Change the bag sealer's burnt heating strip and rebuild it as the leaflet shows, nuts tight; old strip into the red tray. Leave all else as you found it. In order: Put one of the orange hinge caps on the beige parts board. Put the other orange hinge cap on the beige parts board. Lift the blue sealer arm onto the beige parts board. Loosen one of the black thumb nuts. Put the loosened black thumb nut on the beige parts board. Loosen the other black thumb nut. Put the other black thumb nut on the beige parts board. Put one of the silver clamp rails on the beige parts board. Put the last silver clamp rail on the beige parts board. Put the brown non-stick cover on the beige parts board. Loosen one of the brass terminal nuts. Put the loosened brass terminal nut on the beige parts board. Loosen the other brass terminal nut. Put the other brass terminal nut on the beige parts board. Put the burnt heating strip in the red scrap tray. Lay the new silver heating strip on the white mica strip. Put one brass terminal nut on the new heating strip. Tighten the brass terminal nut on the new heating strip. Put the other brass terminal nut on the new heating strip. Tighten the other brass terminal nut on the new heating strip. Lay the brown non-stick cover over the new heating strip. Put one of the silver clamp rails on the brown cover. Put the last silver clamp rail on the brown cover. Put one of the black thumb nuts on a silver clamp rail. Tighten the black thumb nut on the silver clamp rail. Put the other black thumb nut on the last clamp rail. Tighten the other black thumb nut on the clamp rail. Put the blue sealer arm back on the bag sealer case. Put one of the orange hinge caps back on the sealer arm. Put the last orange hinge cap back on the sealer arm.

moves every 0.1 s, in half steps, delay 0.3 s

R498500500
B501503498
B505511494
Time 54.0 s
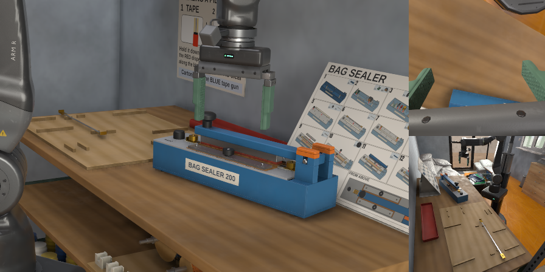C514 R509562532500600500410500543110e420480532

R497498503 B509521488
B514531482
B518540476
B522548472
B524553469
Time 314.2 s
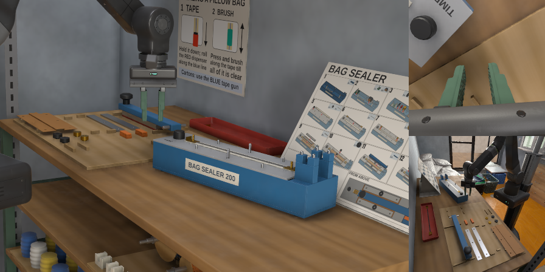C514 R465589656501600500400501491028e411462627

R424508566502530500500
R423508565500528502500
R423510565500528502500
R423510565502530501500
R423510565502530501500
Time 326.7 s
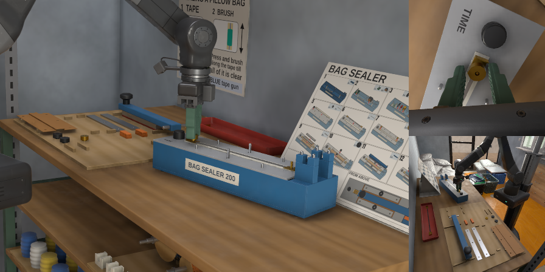C514 R493593633500600500518500598029e428469620

R498498499500392500500
R498498499500390500500
R498498500500390498500
R498498500500390498500
R496498499500390500500
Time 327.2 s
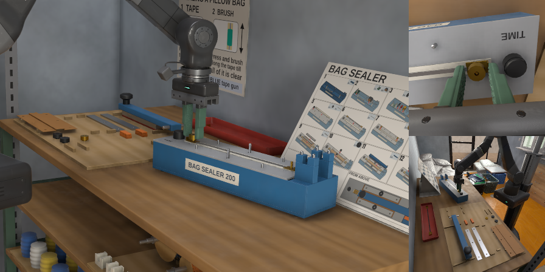C514 R493593633500600500423500564029e429469620

R498498499500392500500
R498498500500392500500
R498498500500390500500
R498498500500390498500
R498498499500390498500
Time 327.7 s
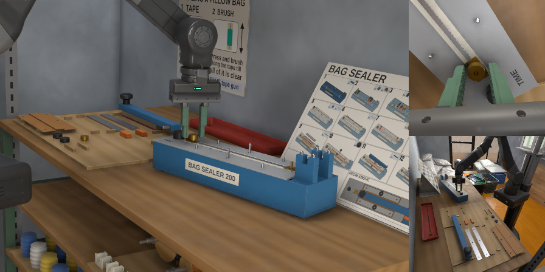C514 R493593633500600500406500465029e429469620

R496498499500398500472
R498498499500438500500
R498498500500480500500
hold
hold
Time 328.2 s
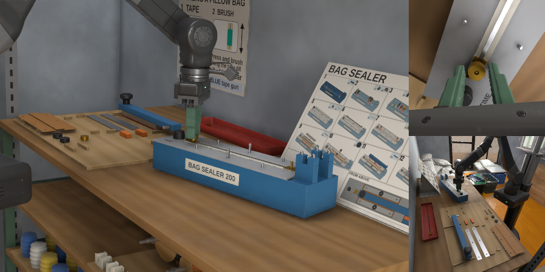C514 R493593633500600500483500401029e428469620

hold
R498500500502508500500
R498500500502546500500
R498500500500588500500
R498500500500606500500
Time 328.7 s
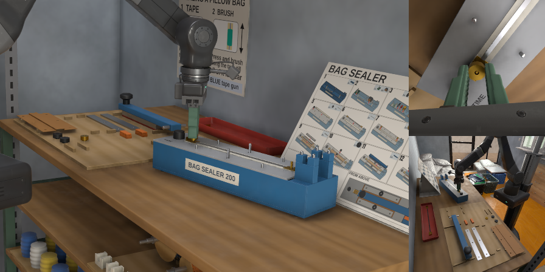C514 R493593633500600500492500400020e429469620

R498500499500610500500
R498500499500610500500
R498500499500610500500
R498500499500610500500
R498500499500610500500
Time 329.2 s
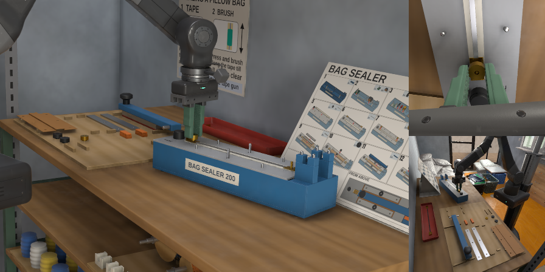C514 R493593634500600500424500435020e429469620

R496500499500610500500
R496500499500608500500
R496500499500608500500
R496500499500610500500
R496500499500610500500
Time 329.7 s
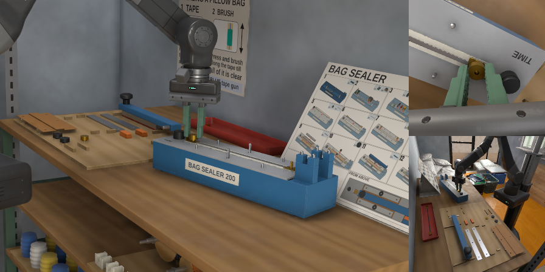C514 R493593634500600500406500534020e429469620

R496500499500610500500
R496500499500610500500
R496500499500610500500
R496500499500610500500
R496500501502610500500
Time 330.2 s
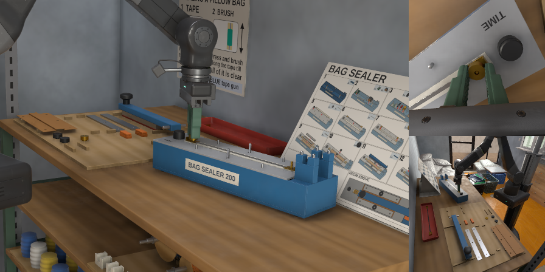C514 R493593633500600500483500599020e429469620

R496500501502608500500
R496500501500608500500
R496500501500610500500
R496500501502610500500
R496500501502610500500
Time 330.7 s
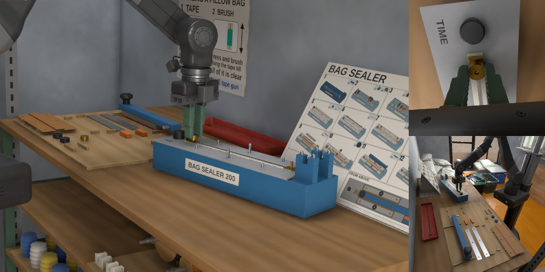C514 R493593633500600500578500563020e429469620

R496500501500610500500
R496500501500610500500
R496500501500602500500
R496500501500562500500
R498500500500520500500
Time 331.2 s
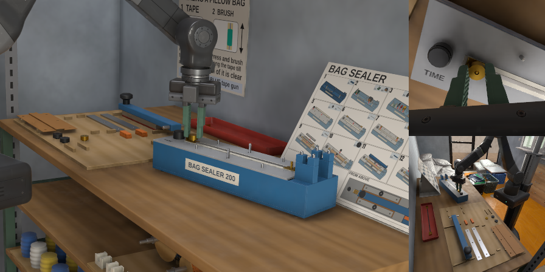C514 R493593633500600500593500463020e429469620

hold
hold
R498500500500500500510
R498500500500500500509
hold
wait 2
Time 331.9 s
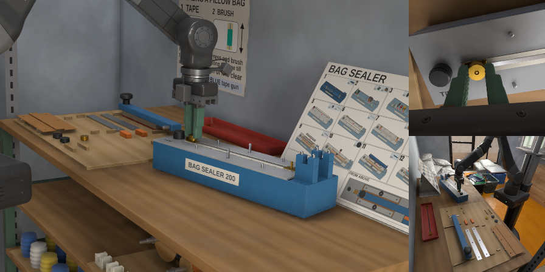C514 R493593633500600500564500423020e429469620

hold
R496496499500474500500
R496496499500430500500
R498498500502400500500
R498500500502390500500
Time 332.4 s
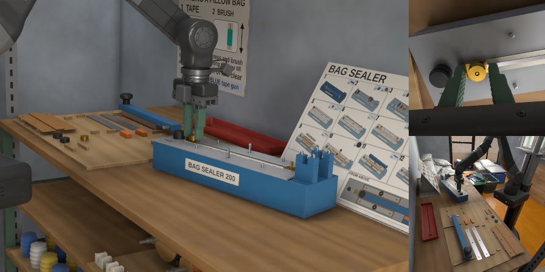C514 R493594634500600500564500423029e429469620

R498500499500390498500
R498498499500390498500
R498498500500390500500
R498498500500392500500
R498498500500392500500
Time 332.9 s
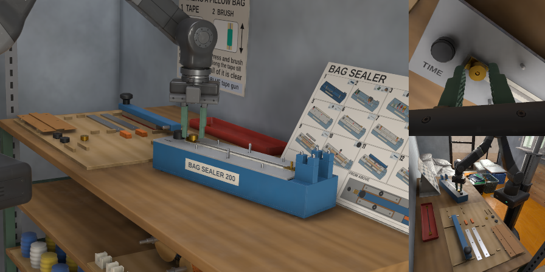C514 R493594633500600500600500502029e429469620

R498498499500390500500
R498498499500390500500
R498498500500390500500
R498498500500390500500
R498500499500392500500
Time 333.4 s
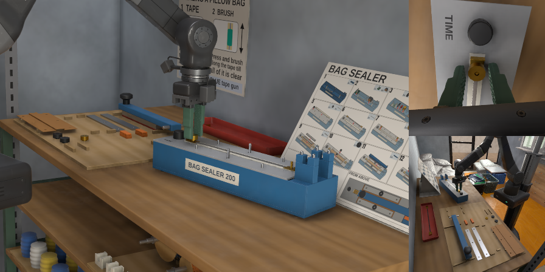C514 R493594634500600500557500582029e429469620

R498498499500392498500
R498498500500390498500
R496498501500390500500
R498500499500390500500
R498498499500390500500
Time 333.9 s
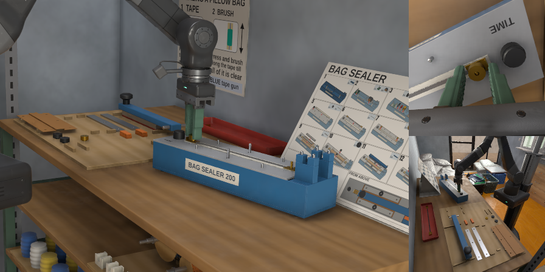C514 R493594633500600500447500585029e429469620

R498498500500392500500
R498498500500392498500
R498498499500390498500
R496498499500390500500
R498498500500390500500
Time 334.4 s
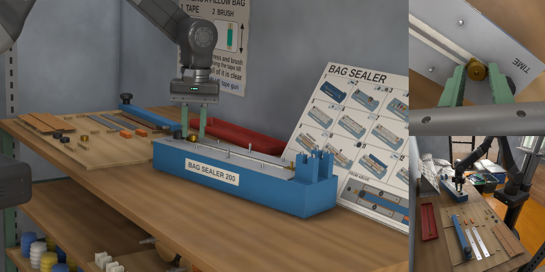C514 R493594634500600500400500496029e429469620

R498498500500390500500
R498498499500392500500
R498500499500416500472
R498500500500460500500
R498498500
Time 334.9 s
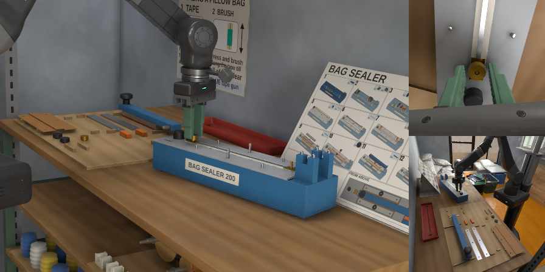C514 R493593634500600500455500411029e429469620

hold
hold
hold
R496498501501526498500
R496498501501570498500
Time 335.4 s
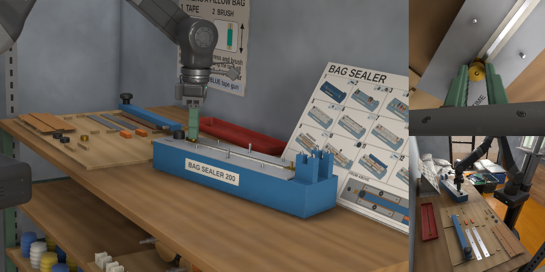C514 R493594633499600500492500400020e429469620

R498498500500600500500
R498498499500608502500
R498498499500610500500
R496498499500610500500
R496498499500610500500
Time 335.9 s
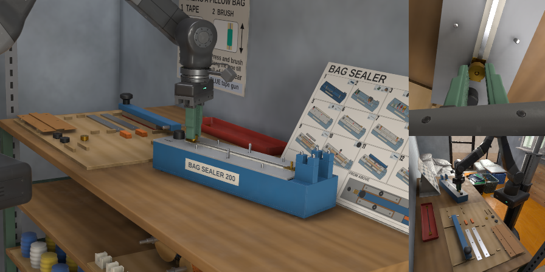C514 R493594633500600500448500414020e429469620

R496498499500610500500
R496498499500608500500
R496498499500608500500
R496498499500610500500
R496498499500610500500
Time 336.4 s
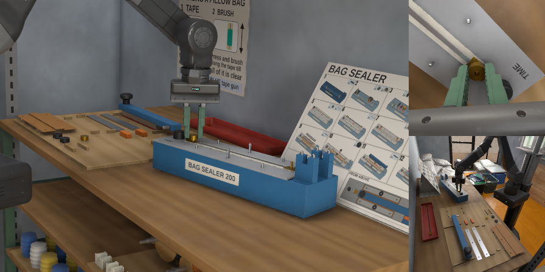C514 R493594633500600500400500503020e429469620

R496498499500610500500
R496498499500610500500
R496496499500610500500
R496496499502610500500
R496496499502608500500
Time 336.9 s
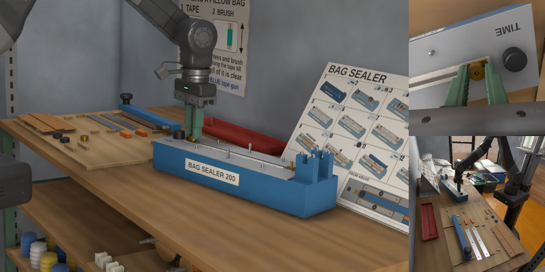C514 R493594633500600500454500589020e429469620

R496496499500608500500
R496496501500610502500
R496496501500610500500
R496496501500610500500
R496496501500610500500
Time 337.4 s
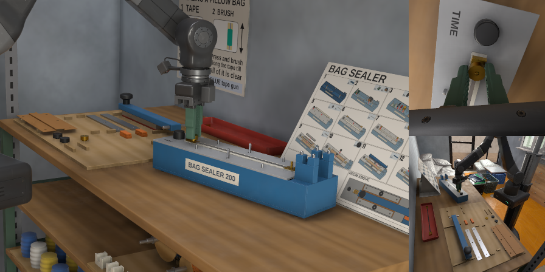C514 R493594633500600500554500584020e429469620

R496496501502610500500
R496496501502610500500
R496496501500608500500
R496496501500608500500
R496496501500584500500
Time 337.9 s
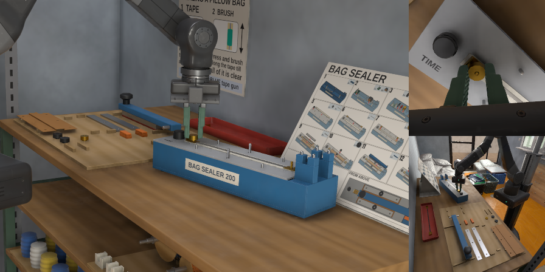C514 R493594633500600500600500494020e429469620

R496496501500540500500
hold
hold
R496496501500500500510
R496496501500500500509
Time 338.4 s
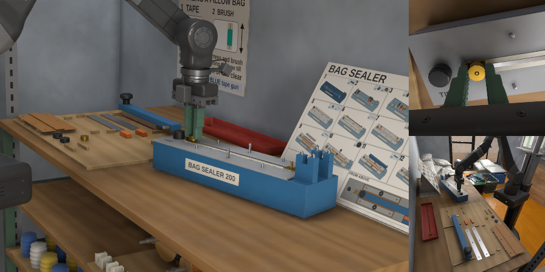C514 R493594633500600500565500424020e429469620

hold
hold
R498498499500490500500
R498500499500452500500
R498500499500412500500
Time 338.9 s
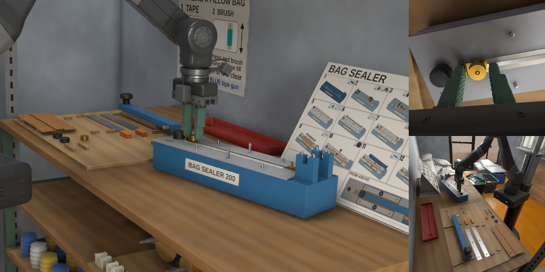C514 R493593634500600500564500423030e428469620

R498498500500394500500
R498498500500390500500
R498498499500390500500
R498498499500390500500
R498498500500392500500
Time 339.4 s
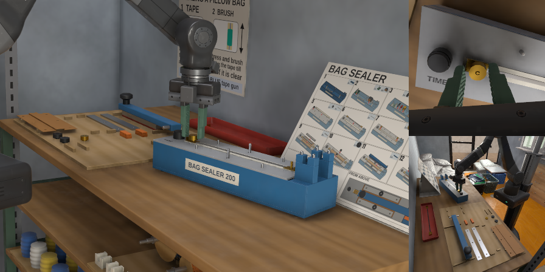C514 R493594634500600500595500470029e429469620

R498498500500392500500
R498498499500390500500
R498498499500390500500
R498498500500390500500
R498498500500390500500
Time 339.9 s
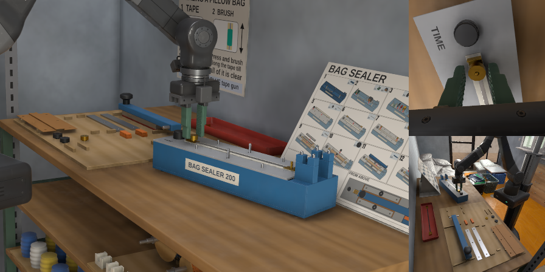C514 R493594634500600500573500568029e429469620

R498500499500390500500
R498500499500392500500
R496498501500392500500
R496498501500390500500
R498498499500390500500
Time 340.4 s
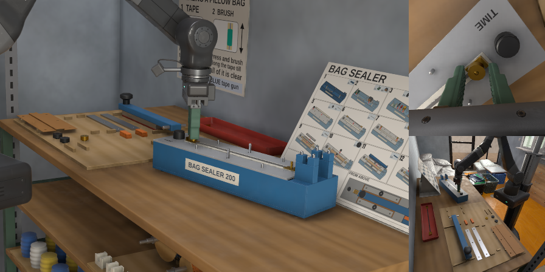C514 R493594633500600500476500597029e429469620

R498498499500390500500
R498498500500390500500
R498498500500392498500
R498498499501392498500
R498498499500390500500
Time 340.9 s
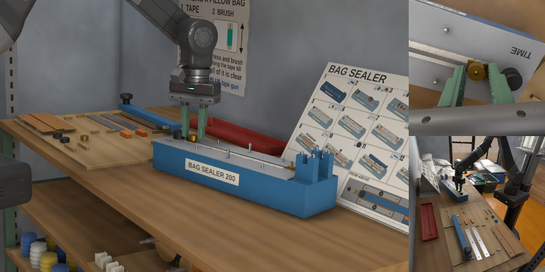C514 R493594633500600500404500527029e429469620

R498498500500390500500
R498498500500390500500
R498498499500390500500
R498498499500398500472
R498498500500438500500
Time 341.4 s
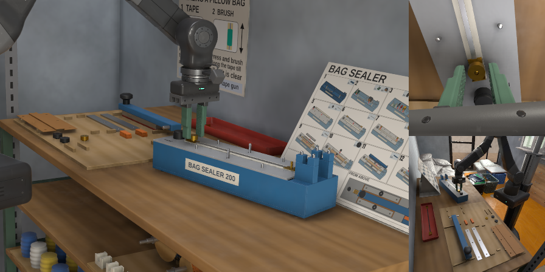C514 R493594634500600500429500429029e429469620

hold
hold
R496500499501500498500
hold
R496500501500508500500
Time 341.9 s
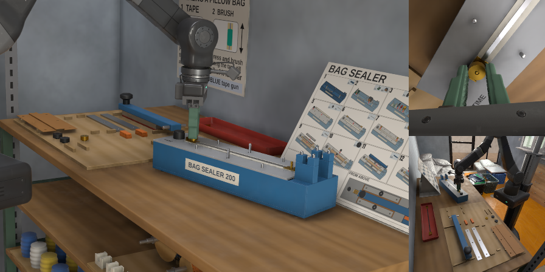C514 R493593633499600500491500400020e429469620

R496500501500546502500
R496500501500588502500
R496500499500608500500
R496500499500610500500
R496500499500610500500
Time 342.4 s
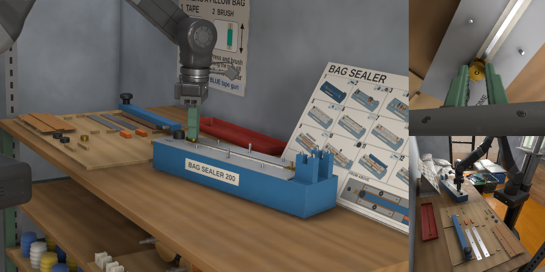C514 R493593633500600500477500403020e429469620

R496500499500610500500
R496498499500610500500
R496498499500610500500
R496498499500610500500
R496498499500610500500
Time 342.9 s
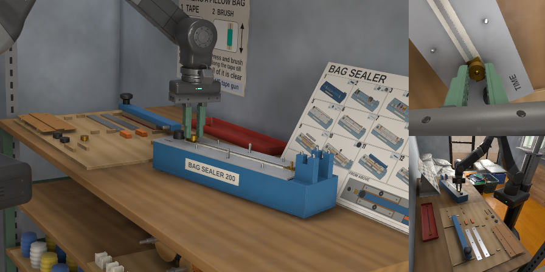C514 R493593633500600500404500472020e428469620

R496498499502610500500
R496498499502610500500
R496498499500610502500
R496498499500610502500
R496498499500610500500
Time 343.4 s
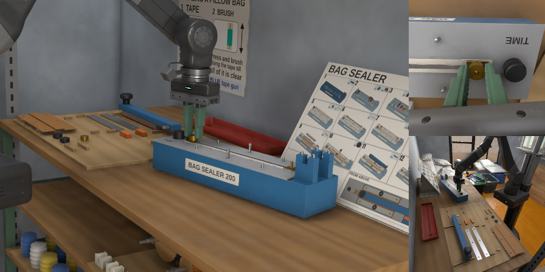C514 R493594633500600500428500570020e428469620

R496498501500608500500
R496498501500608500500
R496498499500610500500
R496498499502610500500
R496498499502610500500
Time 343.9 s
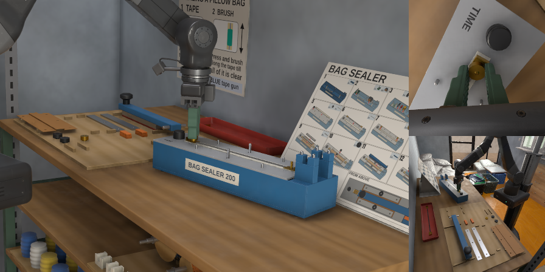C514 R493594633500600500525500597020e429469620

R496498501500610500500
R496498501500610500500
R496498501500610500500
R496498501500610500500
R496498501500608500500
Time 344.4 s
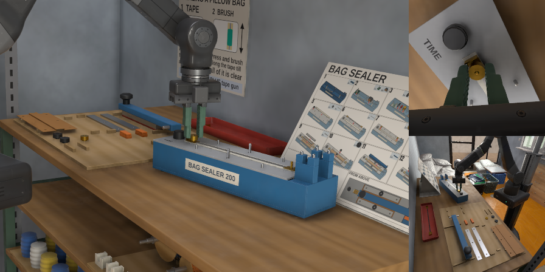C514 R493594633500600500597500525020e429469620

R496498501502602500500
R496498501502564500500
hold
R496498501500502500500
hold
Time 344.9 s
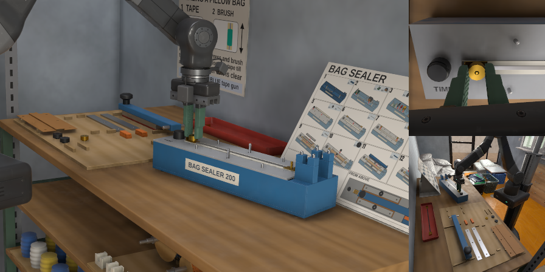C514 R493594633500600500571500430020e429469620

hold
R496498501500500500510
R496498501500498500509
R496498501500498500500
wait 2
R498498499
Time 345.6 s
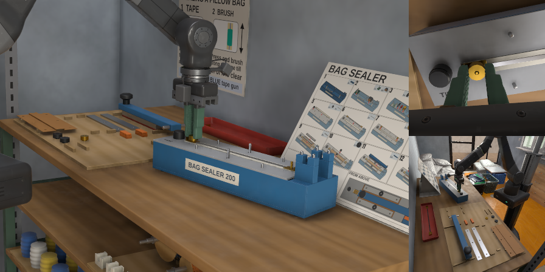C514 R493594633500600500564500423020e429469620

R500498498500492500500
R498498499500452500500
R498498500500412500500
R498498500500394500500
R498498499500390500500
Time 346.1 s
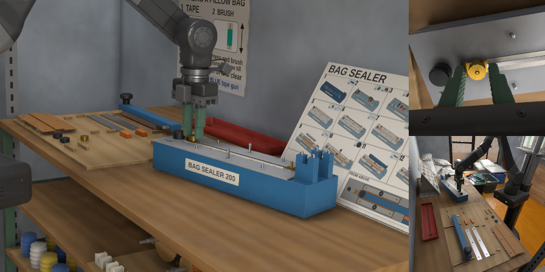C514 R493594633500600500570500429029e429469620

R498498499500390500500
R498498500500392500500
R498498500500392500500
R498498499500390500500
R498498499500390500500
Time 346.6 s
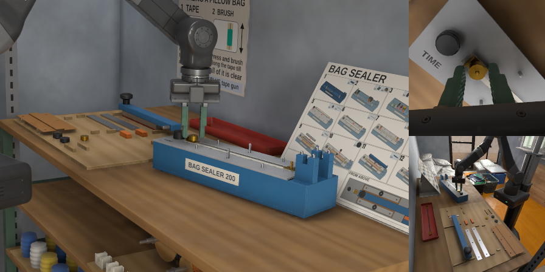C514 R493593633500600500597500522029e429469620

R496500501500390500500
R496500501500390500500
R498498499500390500500
R498498499500392500500
R498498500500392500500
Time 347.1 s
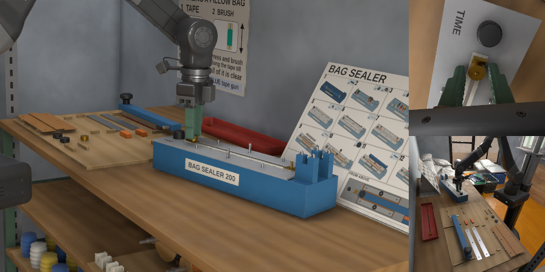C514 R493594634500600500528500596029e429469620

R498498500500390500500
R498498499500390500500
R498498499500390500500
R498498500500390500500
R498498500502390500500
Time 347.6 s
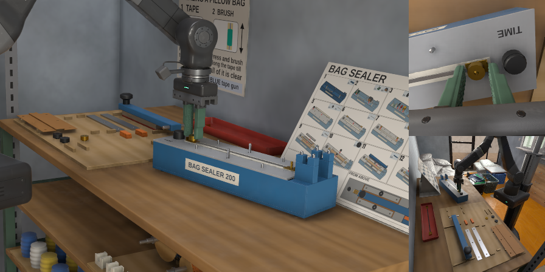C514 R493594634500600500430500572029e429469620

R498498499502392500500
R498498499500392498500
R498498500500390498500
R496498501500390500500
R498500499500390500500
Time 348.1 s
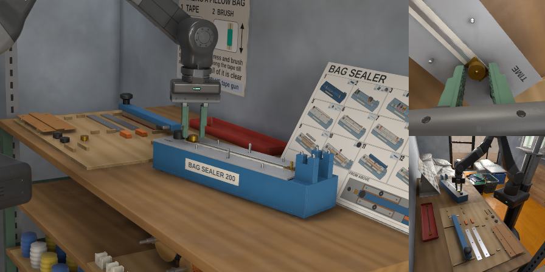C514 R493593633499600500403500475029e429469620

R498500499500390498500
R498498500500398498472
R498498500500438500500
R498498500
R498498499500498500500
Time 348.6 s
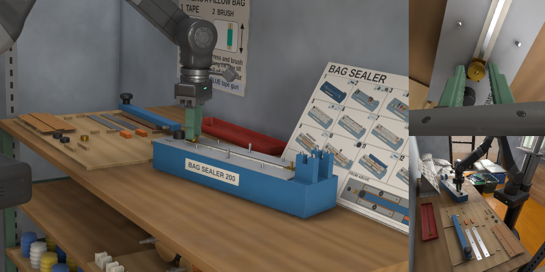C514 R493594633500600500474500403029e429469620

hold
hold
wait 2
R496498501502546500500
R496498501502590500500
R496498501500604500500
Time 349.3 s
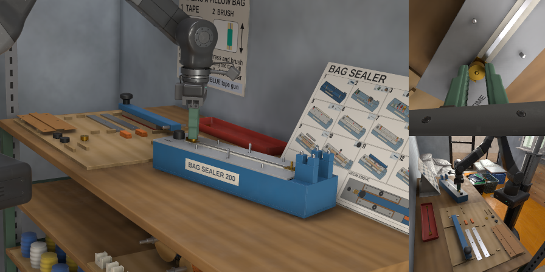C514 R493594633500600500492500400020e429469620

R496498499500606500500
R498498499500606500500
R498498499500606500500
R496498499500606500500
R496498499500604500500
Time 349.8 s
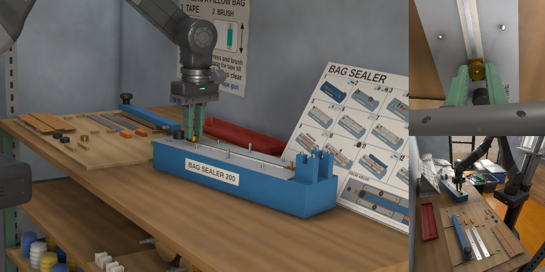C514 R493594633500600500419500441020e429469620

R496498499500604500500
R496498499500606500500
R496498499500606500500
R496498499500606500500
R496498499500606500500
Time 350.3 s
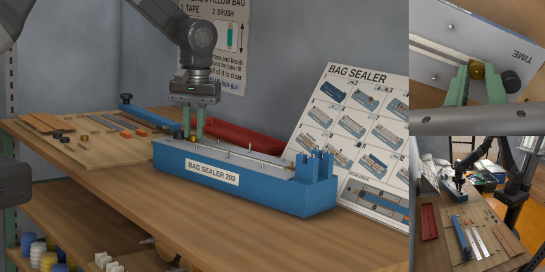C514 R493594633500600500407500537020e429469620

R496498499500606500500
R496498499500606500500
R496496499500602500500
R496496499500580500500
R496496499500556500500
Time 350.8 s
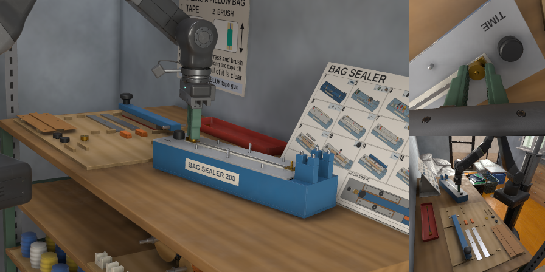C514 R493594633500600500484500599020e429469620

R496496499500546500500
R496496501500546500500
R496496501500546500500
R496496501500544500500
R496496499500544500500
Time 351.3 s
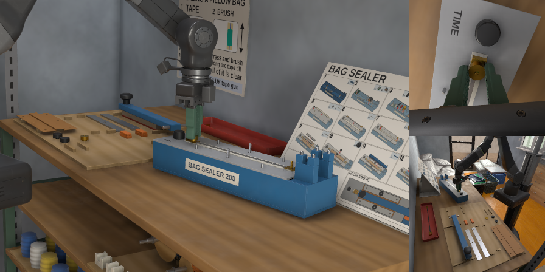C514 R493594633500600500546500589020e429469620

R496496499502546500500
R496496499502546500500
R496496499500546500500
R496496499500548500500
R496496499500546500500
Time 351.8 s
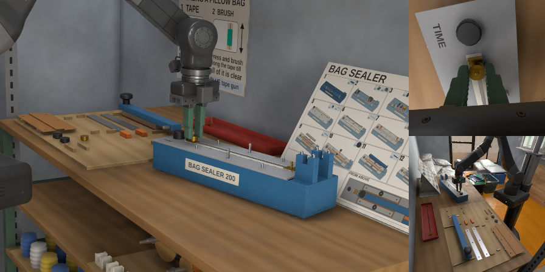C514 R493594633500600500579500561020e429469620

R496496499500534500500
R496496499500522500500
R498498499500500500500
R498498499500492500500
hold
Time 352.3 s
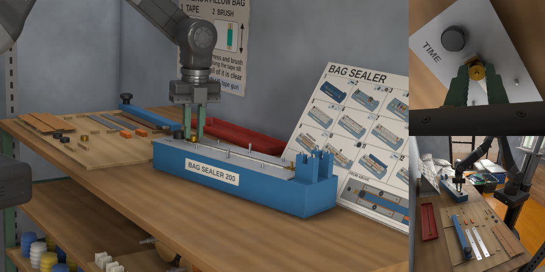C514 R493594634500600500596500529020e429469620

hold
hold
R498498500500500500510
R498498500500500500508
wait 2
R496498499
